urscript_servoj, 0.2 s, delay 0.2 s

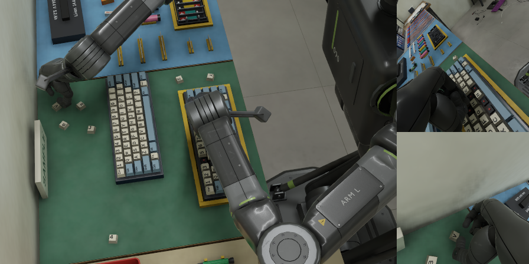R joints 92 15 -102 56 56 -76 107, 693 -171 25, 14 10 -98, 58 -81 0, 8, tips 18 30 107, 18 63 108, 6 43 74, -10 40 67, -22 39 60. L joints 85 35 -86 115 97 -58 -24, 349 3 61, 0 0 -100, 17 99 0, 0, tips 21 -45 81, 17 -49 125, 6 -44 74, -10 -40 66, -23 -39 60. Torso joints 261. Base. Camera 499 738 1115, -9 -57 -82, -99 17 -1
servoj([1.6017, 0.2639, -1.7782, 0.9699, 0.9799, -1.3261, 1.8676]) # right
rq_move(233) # right
set_thumb([0.018, 0.030, 0.107]) # right
set_index([0.018, 0.063, 0.108]) # right
set_middle([0.006, 0.043, 0.074]) # right
set_ring([-0.010, 0.040, 0.067]) # right
set_little([-0.022, 0.039, 0.060]) # right
servoj([1.4798, 0.6173, -1.4928, 2.0142, 1.6923, -1.0124, -0.4171]) # left
rq_move(255) # left
set_thumb([0.021, -0.045, 0.081]) # left
set_index([0.017, -0.049, 0.125]) # left
set_middle([0.006, -0.044, 0.074]) # left
set_ring([-0.010, -0.040, 0.066]) # left
set_little([-0.023, -0.039, 0.060]) # left
set_torso([0.261])
set_base([0.000, 0.000, 0.0000])

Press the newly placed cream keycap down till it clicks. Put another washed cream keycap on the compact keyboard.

servoj([1.5548, 0.2333, -1.7794, 0.9070, 0.9571, -1.2847, 1.8665]) # right
rq_move(237) # right
set_thumb([0.018, 0.033, 0.107]) # right
set_index([0.018, 0.061, 0.108]) # right
set_middle([0.006, 0.043, 0.075]) # right
set_little([-0.021, 0.039, 0.060]) # right
servoj([1.4288, 0.6169, -1.5191, 2.0019, 1.6423, -0.9804, -0.4379]) # left
set_thumb([0.021, -0.044, 0.081]) # left
set_index([0.017, -0.048, 0.125]) # left
set_ring([-0.009, -0.040, 0.066]) # left
set_little([-0.022, -0.039, 0.060]) # left
